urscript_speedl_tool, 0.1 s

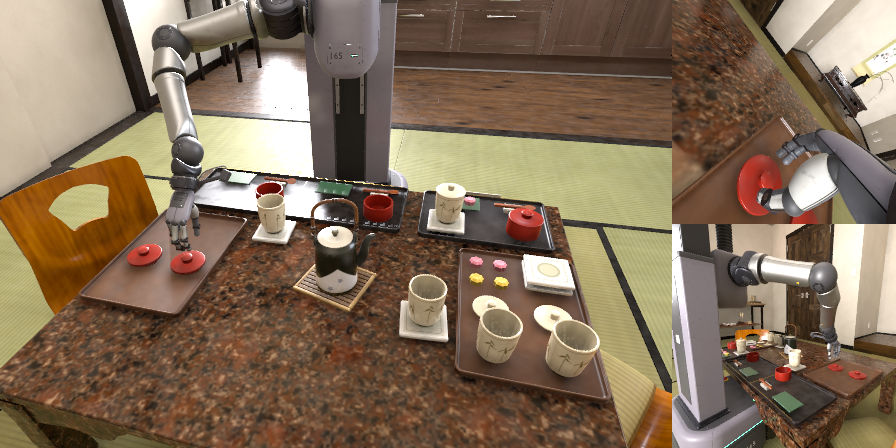R -354 595 780, 1 100 1, -20 1 -98, 42, tips 13 12 104, 20 66 105, 5 67 105, -8 34 56. Base. Camera 996, -2 58 81, 100 3 0

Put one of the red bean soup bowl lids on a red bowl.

speedl(in_tool([-0.010, 0.009, 0.023, 0.02, -0.01, 0.03]), a=5)
rq_move(122)
set_thumb([0.000, 0.000, 0.000])
set_index([0.000, 0.000, 0.000])
set_middle([0.000, 0.000, 0.000])
set_ring([0.000, 0.000, 0.000])
set_base([0.000, 0.000, 0.00])
